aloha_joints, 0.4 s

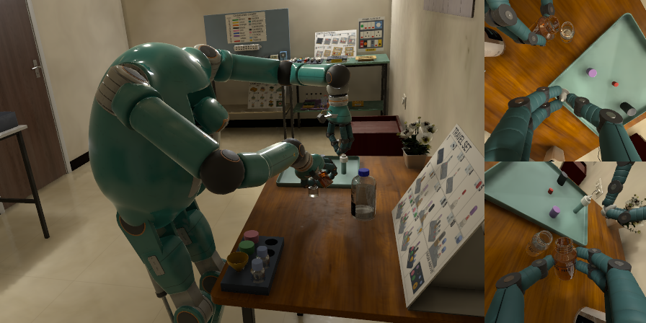R joints 66 33 -74 99 49 -32 56, 447 126 76, 25 74 -62, 78 23 59, 28, tips 0 -23 145, 12 22 146, -12 22 146. L joints 67 57 -51 98 77 -95 8, 483 234 137, 0 0 -100, -73 68 0, 4, tips 0 9 144, 12 -13 147, -12 -11 146. Torso joints 472. Base. Camera 627 -1092 587, -32 88 -34, 95 31 -8
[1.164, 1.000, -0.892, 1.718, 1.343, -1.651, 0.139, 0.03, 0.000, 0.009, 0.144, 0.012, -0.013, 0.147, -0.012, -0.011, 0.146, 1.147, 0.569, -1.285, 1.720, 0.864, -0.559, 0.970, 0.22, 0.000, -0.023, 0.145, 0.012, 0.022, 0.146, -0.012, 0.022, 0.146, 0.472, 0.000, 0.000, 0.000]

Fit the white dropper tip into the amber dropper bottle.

[1.164, 1.000, -0.892, 1.718, 1.343, -1.651, 0.139, 0.00, 0.000, 0.006, 0.142, 0.012, -0.008, 0.144, -0.012, -0.008, 0.144, 1.134, 0.558, -1.271, 1.745, 0.776, -0.612, 1.000, 0.11, 0.000, 0.004, 0.133, 0.012, 0.000, 0.138, -0.012, 0.000, 0.138, 0.472, 0.000, 0.000, 0.000]
